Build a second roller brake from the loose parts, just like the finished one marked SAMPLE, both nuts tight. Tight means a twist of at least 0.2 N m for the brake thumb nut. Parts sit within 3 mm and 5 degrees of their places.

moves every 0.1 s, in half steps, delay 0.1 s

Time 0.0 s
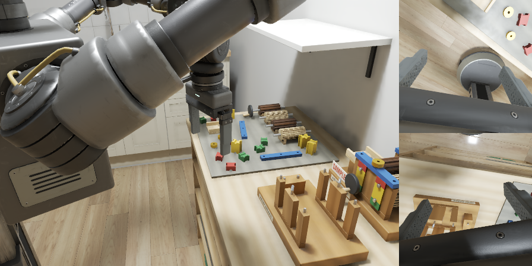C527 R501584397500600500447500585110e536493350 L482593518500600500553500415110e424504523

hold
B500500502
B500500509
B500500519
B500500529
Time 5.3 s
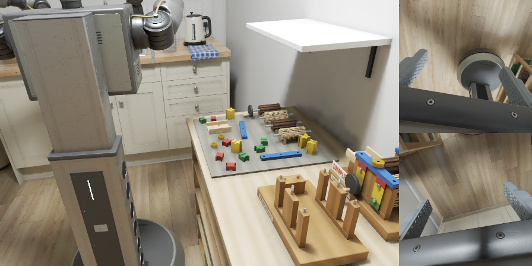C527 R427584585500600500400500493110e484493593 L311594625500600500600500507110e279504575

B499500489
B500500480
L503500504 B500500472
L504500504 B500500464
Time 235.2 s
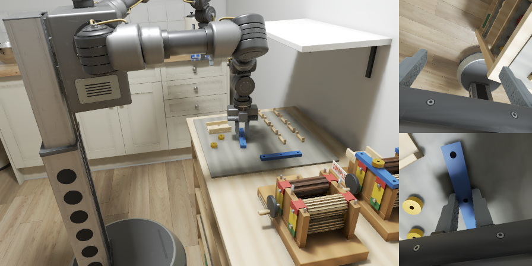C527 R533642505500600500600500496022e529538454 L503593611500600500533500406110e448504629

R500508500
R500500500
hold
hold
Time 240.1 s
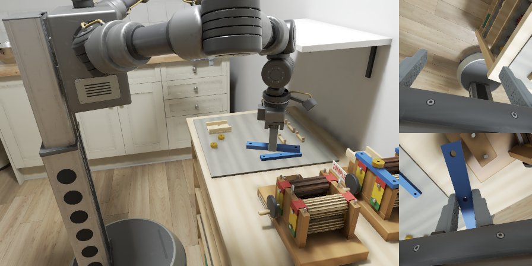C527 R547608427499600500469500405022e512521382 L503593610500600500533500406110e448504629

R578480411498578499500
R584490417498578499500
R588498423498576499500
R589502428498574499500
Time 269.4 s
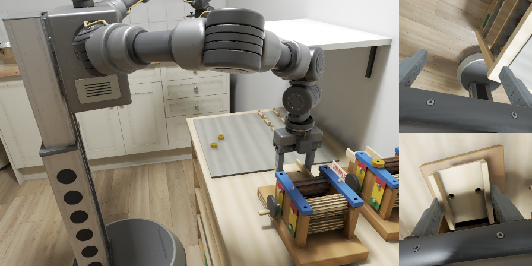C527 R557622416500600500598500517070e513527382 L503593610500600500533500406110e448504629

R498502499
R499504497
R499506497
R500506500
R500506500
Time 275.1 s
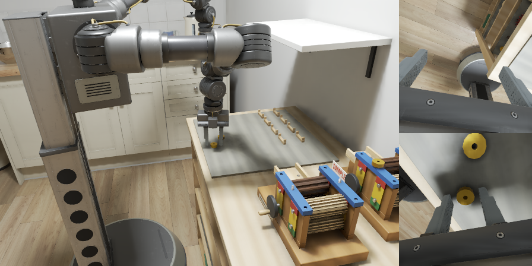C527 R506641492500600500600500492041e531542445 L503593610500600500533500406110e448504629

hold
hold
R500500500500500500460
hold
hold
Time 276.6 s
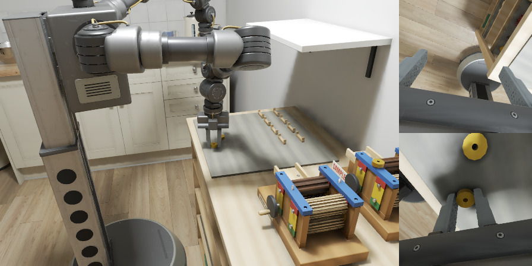C527 R506642492500600500600500492026e531543445 L503593610500600500533500406110e448504629

R522450464
R543450432500502500500e500450420
R559454409500504500500
R567458397500504500500
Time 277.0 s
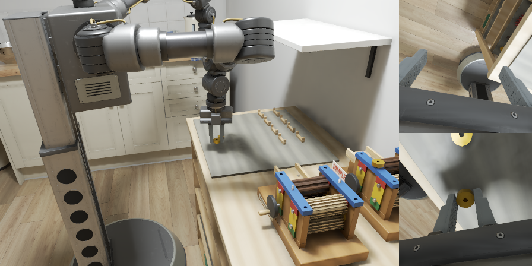C527 R510634486500600500600500492026e531537436 L503593611500600500533500406110e448504629

R569460394500504500500
R568460395
R568460395498504499500
R568460395498504499500e461470400
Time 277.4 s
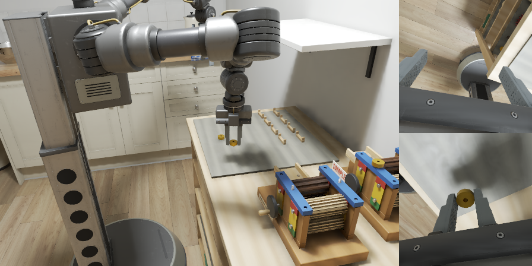C527 R523625465500600500599500489026e527529411 L503593610500600500533500406110e448504629

R571458394498504499500e458470410
R569458394500504500500e456478418
R569460394500504500500e458486428
R569460394e460486437
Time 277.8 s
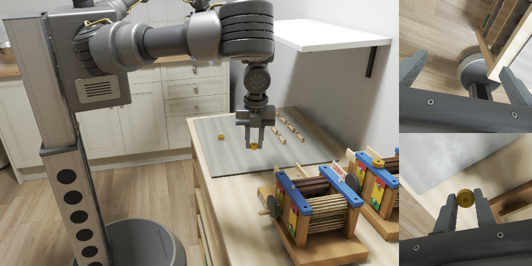C527 R539616442500600500599500486026e517524388 L503593610500600500533500406110e448504629

R569460394498504499500e467486454
R568460395498504499500e471486463
R570462396498504499500
R571464394498504499500
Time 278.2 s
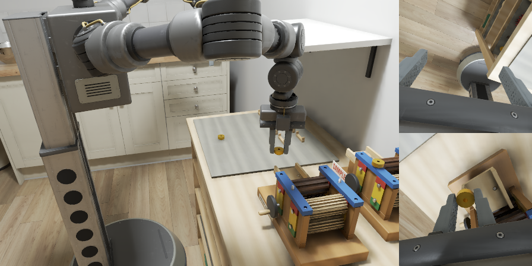C527 R550610424500600500599500484026e512522381 L503593610500600500533500406110e448504629

R571472393498504499500
R571478393498504499500
R570488396
R563496406498502499500
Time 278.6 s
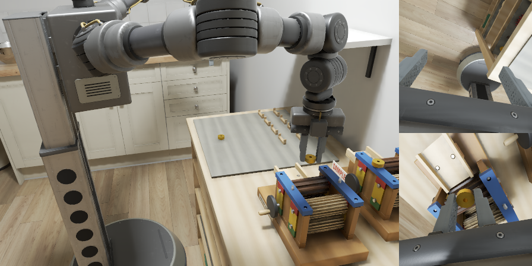C527 R564604402499600501598501481026e510521380 L503593610500600500533500406110e448504629

R547502428498502499500
R534502450
R519506476
R508506493
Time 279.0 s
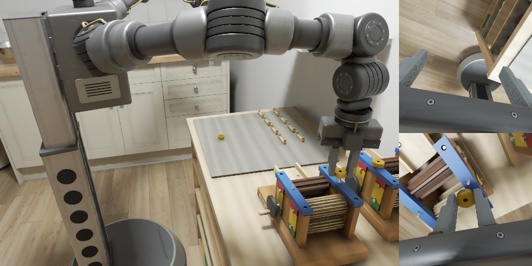C527 R575604386499600500598501480026e515522386 L503593610500600500533500406110e448504629

R500506500
hold
hold
hold
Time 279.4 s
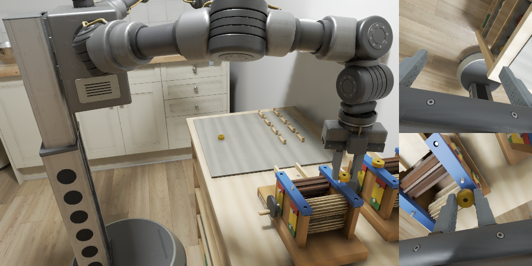C527 R575605386500600500598500480026e515523386 L503593610500600500533500406110e448504629

R501500503
R501500507
R502500510
R500502509
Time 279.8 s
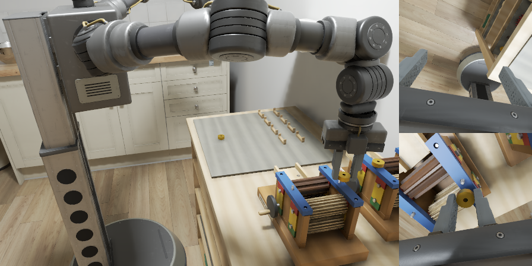C527 R575605387500600500598500480026e515523386 L503593610500600500533500406110e448504629

R500502509
R500502509
R502502510
R502502510
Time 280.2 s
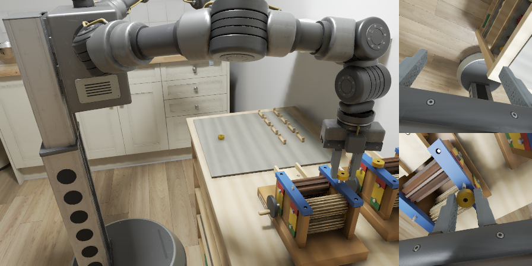C527 R575605389500600500598500480026e516523387 L503593610500600500533500406110e448504629

R502502510
R500500509
R499502506
R501504503500502500500
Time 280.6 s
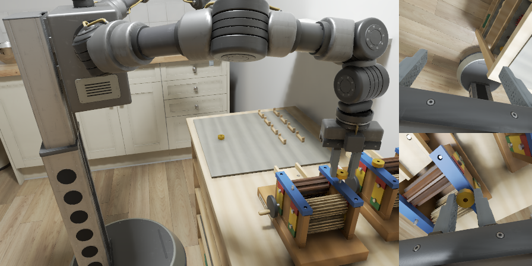C527 R576606391500600500598500480026e516523388 L503593610500600500533500406110e448504629

R500506500
R500506500
R498508499
R498508499
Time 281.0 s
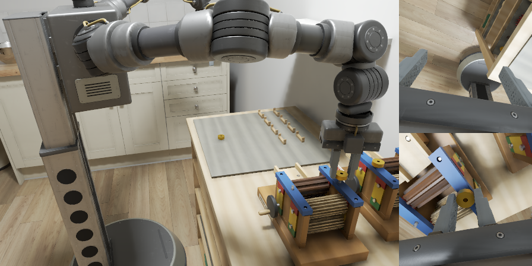C527 R576607391500600500598500479026e516524388 L503593610500600500533500406110e448504629

R500508500
R500506500
R500506500
R500500500
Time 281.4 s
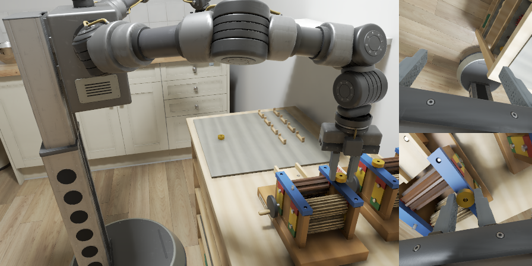C527 R576608391500600500598500479026e517525388 L503593611500600500533500406110e448504629

hold
hold
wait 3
R498500499500526500500
R498500499500556500500
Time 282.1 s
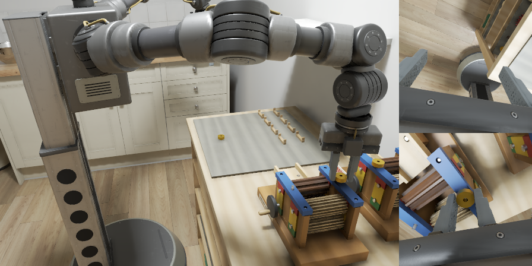C527 R576608391500600500598500478026e517525388 L503593610500600500533500406110e448504629

R498500499500588500500
R498502499500606500500
R498502499500618500500e499506497
R500502500500620500500e498496499
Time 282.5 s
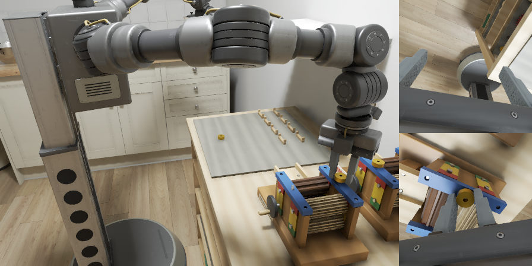C527 R576608391500600500567500426026e517527387 L503593610500600500533500406110e448504629

R500502500500620500500
R500502500500618500500e500498500
R500502500500620500500
R500502500500620500500e500498500
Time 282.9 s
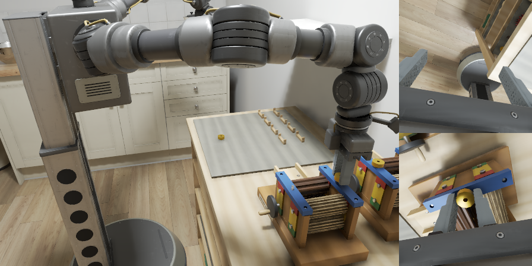C527 R576608391500600500492500400026e516527387 L503593610500600500533500406110e448504629

R500502500500618500500
R500502500500620500500e500500500
R500502500500620500500
R500502500500618500500e501494503
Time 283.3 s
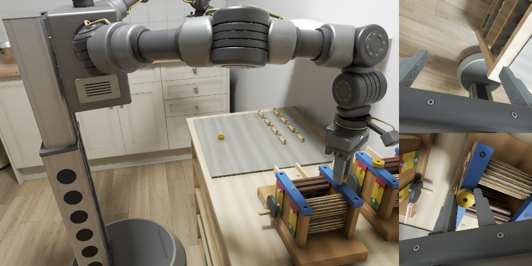C527 R576608391500600500416500446026e516527387 L503593610500600500533500406110e448504629

R500502500502620501500
R500502500500618500500e503500504
R500502500500620500500e500500500
R500502500500620500500
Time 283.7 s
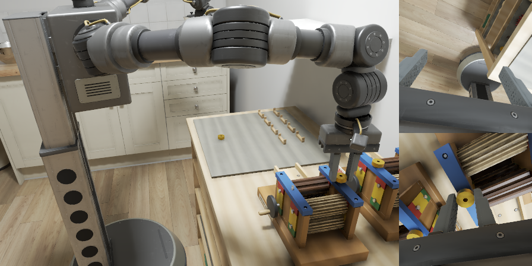C527 R576609391500600500403500524026e516527387 L503593610500600500533500406110e448504629

R500502500502620501500e500502500
R500502500502618501500e498496499
R500502500500618500500
R500502500500620500500e500500500
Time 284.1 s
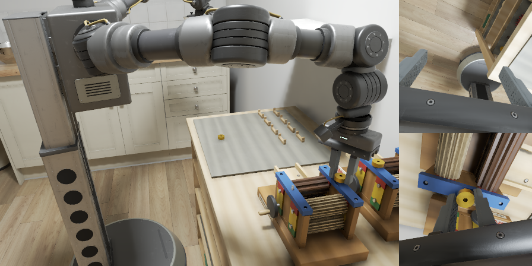C527 R576609391500600500442500582026e516526387 L503593610500600500533500406110e448504629

R498502499500620500500e500498500
R498502499500618500500
R498502499500620500500e500498500
R498502499500618500500
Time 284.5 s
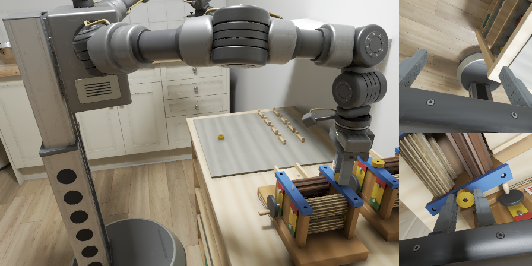C527 R576609391500600500520500598026e516527387 L503593610500600500533500406110e448504629

R498502499500602500500
R498502499500580500500
R498502499500548500500
hold
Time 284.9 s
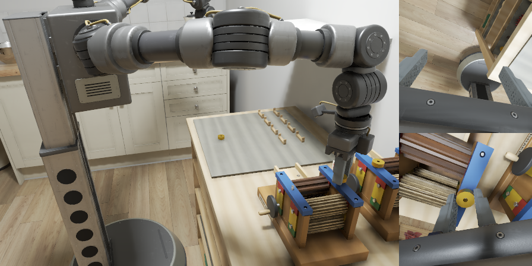C527 R576609391500600499576500564026e517528387 L503593610500600500533500406110e448504629

hold
hold
R500500500500500500500
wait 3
R500500500500500500510
R500500500500500500508
hold
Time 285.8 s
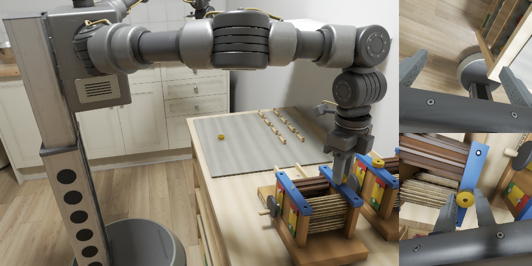C527 R576609391500600499578500563029e517528387 L503593610500600500533500406110e448504629

hold
R500500500500488500500
R498500499500462500500
R498500499502432501500
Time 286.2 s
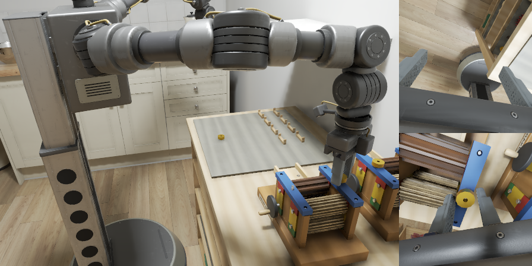C527 R576609391500600499571500571034e517528387 L503593610500600500533500406110e448504629

R500500500502402501500
R500500500500386500500
R499500502500378500500e497482501
R499500502500376500500
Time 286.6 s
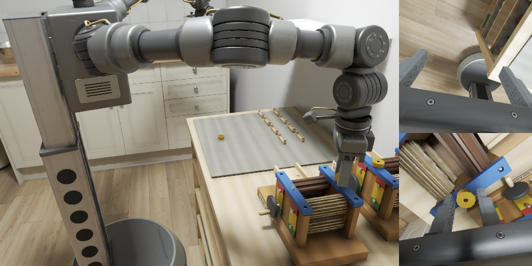C527 R576609391500600500516500599034e517527387 L503593610500600500533500406110e448504629

R500498500500374500500
R500498500500374500500
R500500500500374500500
R500500500500376500500
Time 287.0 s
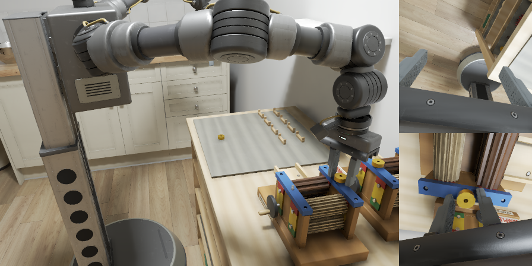C527 R576609391500600500436500577034e516524388 L503593610500600500533500406110e448504629

R500500500500376500500e496494498
R500498500500376500500e497502496
R500500500500374500500
R500500500500374500500e500500500
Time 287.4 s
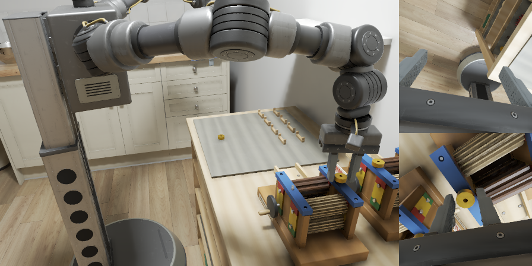C527 R576609391500600500400500492034e516522388 L503593610500600500533500406110e448504629

R500500500500374500500
R500500500500376500500e497504496
R500500500500376500500
R500500500500374500500e497504496
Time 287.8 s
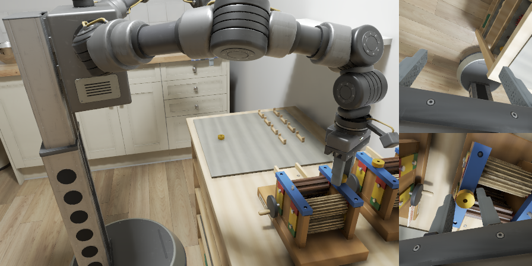C527 R576609391500600500440500420034e517522388 L503593610500600500533500406110e448504629

R500498500500374500500
R498500499500374500500e499502497
R500500500500374500500
R500500500500376500500e497502496
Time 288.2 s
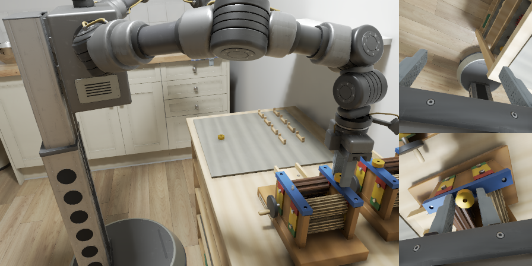C527 R576609391500600500511500401034e517522388 L503593610500600500533500406110e448504629

R500498500500376500500e499504497
R500498500500376500500
R500500500500376500500e500500500
R499500502500382500500
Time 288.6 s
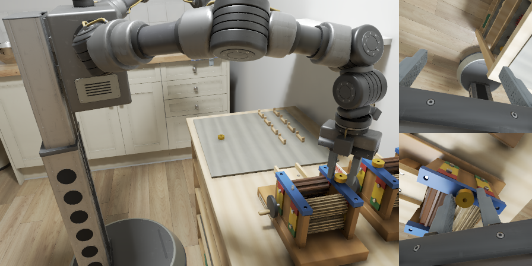C527 R576609390500600500582500443034e516522388 L503593610500600500533500406110e448504629

R497500501500400500500
R500498500500426500466
R500500500500460500500
R500500500
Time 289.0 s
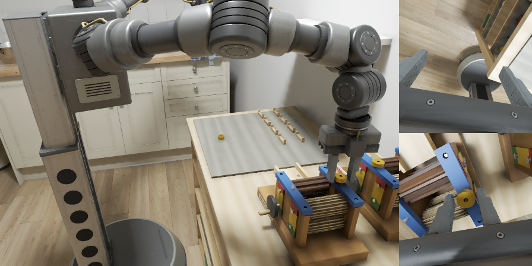C527 R576609391500600500600500501034e516521388 L503593610500600500533500406110e448504629

hold
hold
hold
hold
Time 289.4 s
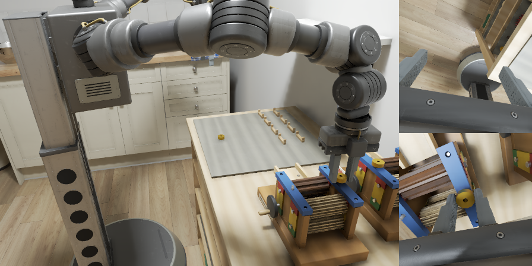C527 R576609391500600500600500504026e516521388 L503593610500600500533500406110e448504629

hold
R500500500500512500500
R500500500500538500500
R500500500500568500500
R500500500500598500500
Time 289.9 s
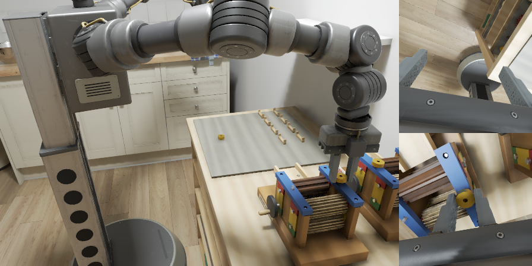C527 R576609391500600500600500494026e516521388 L503593610500600500533500406110e448504629

R500500500500618500500
R500500500500626500500
R500500500500626500500
R500500500500626500500
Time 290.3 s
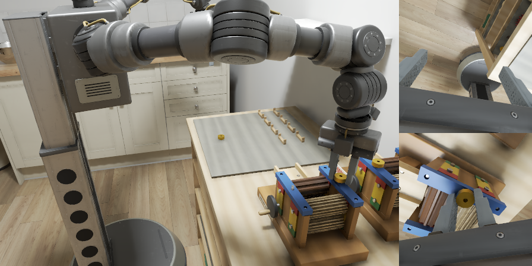C527 R576609391500600500562500421026e517526388 L503593610500600500533500406110e448504629

R500500500500626500500e499508497
R500500500501626498500
R500500500500626500500e500500500
R501500498500628500500e498496499
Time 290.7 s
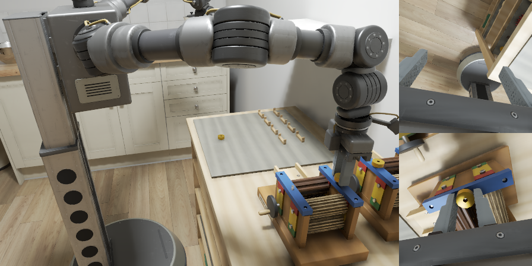C527 R576609391500600500491500400026e517527387 L503593610500600500533500406110e448504629

R501500498500628500500
R501500498500626500500e500500500
R501500498500626500500
R501500498500626500500e498494499
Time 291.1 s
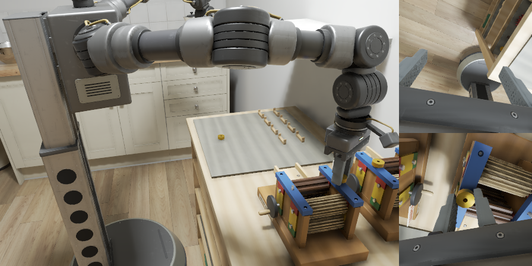C527 R576609391500600500413500451026e517527387 L503593611500600500533500406110e448504629

R501500498500626500500
R501500498500626500500e498494499
R499500497500628500500
R499500497500628500500e500496500
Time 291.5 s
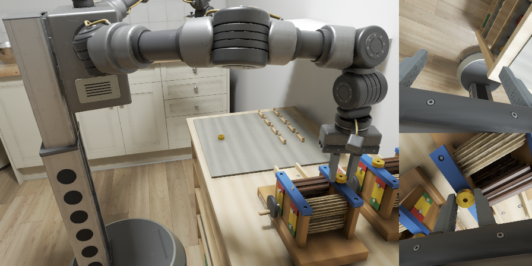C527 R576609391500600501403500523026e517527387 L503593611500600500533500406110e448504629

R499500497499626502500
R498500499499626502500e501496503
R498500499500628500500
R498500499500626500500e500496500
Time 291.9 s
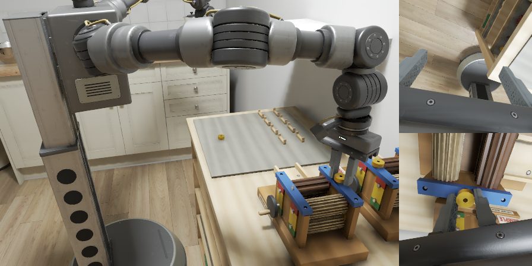C527 R576609391500600500455500589026e517527387 L503593611500600500533500406110e448504629

R498500499500626500500
R498500499500626500500e500500500
R498500499500620500500
R498500499500602500500
